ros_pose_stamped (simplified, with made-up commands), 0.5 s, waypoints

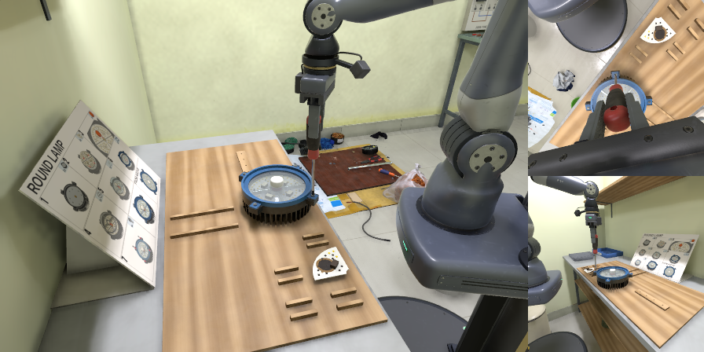R 388 10 243, 0 0 -100, 21 98 0, 31. Camera 384 696 545, 15 -84 -52, -99 -16 -2
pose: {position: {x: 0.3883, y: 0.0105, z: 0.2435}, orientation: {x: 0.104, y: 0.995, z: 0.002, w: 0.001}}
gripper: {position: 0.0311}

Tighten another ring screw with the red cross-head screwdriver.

pose: {position: {x: 0.3886, y: 0.0085, z: 0.2415}, orientation: {x: 0.454, y: 0.891, z: 0.002, w: 0.001}}
gripper: {position: 0.0215}
